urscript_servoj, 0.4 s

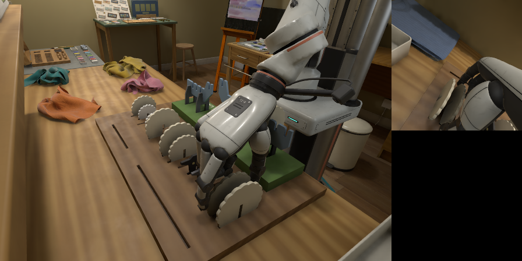R joints -32 26 94 -45 35 50, 673 334 68, 0 4 -100, 100 1 0, 69, tips 21 5 176, 21 128 178, 9 62 105, -14 57 94, -30 56 85. Torso joints 417. Camera 912 583 405, -45 -72 -52, -86 52 3
servoj([-0.5625, 0.4615, 1.6491, -0.7778, 0.6116, 0.8719])
rq_move(126)
set_thumb([0.021, 0.005, 0.176])
set_index([0.021, 0.128, 0.178])
set_middle([0.009, 0.062, 0.105])
set_ring([-0.014, 0.057, 0.094])
set_little([-0.030, 0.056, 0.085])
set_torso([0.417])

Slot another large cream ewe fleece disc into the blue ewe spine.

servoj([-0.5626, 0.4575, 1.6471, -0.7736, 0.6173, 0.8637])
rq_move(156)
set_thumb([0.022, 0.025, 0.177])
set_index([0.022, 0.108, 0.178])
set_middle([0.009, 0.062, 0.098])
set_ring([-0.014, 0.057, 0.087])
set_little([-0.029, 0.057, 0.079])
